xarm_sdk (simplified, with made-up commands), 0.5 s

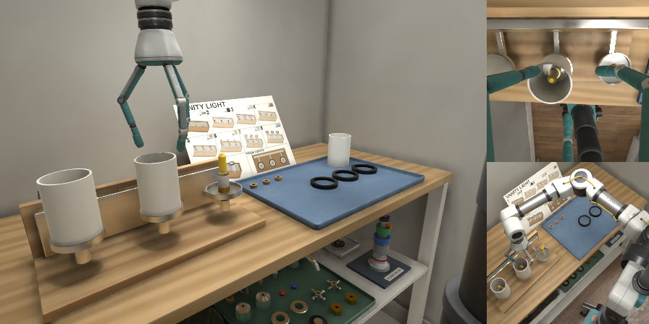R 543 35 238, 1 0 -100, -63 -78 0, 94, tips 0 -54 199, 46 27 199, -47 27 199. Base. Camera 36 349 369, 66 -69 -30, -73 -68 -3
arm.set_servo_cartesian([543.3, 35.3, 238.3, -179.7, -0.2, -39.1])
arm.set_gripper_position(459)
arm.move_thumb(0.0, -53.8, 199.2)
arm.move_index(46.1, 26.7, 199.4)
arm.move_middle(-46.7, 26.8, 199.4)
base.move(0.0, 0.0, 0.0)

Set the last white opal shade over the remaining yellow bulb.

arm.set_servo_cartesian([539.6, -110.3, 242.6, -179.8, 0.0, -46.4])
arm.set_gripper_position(462)
arm.move_thumb(0.0, -53.5, 199.2)
arm.move_index(46.3, 27.0, 199.4)
arm.move_middle(-46.9, 27.4, 199.4)
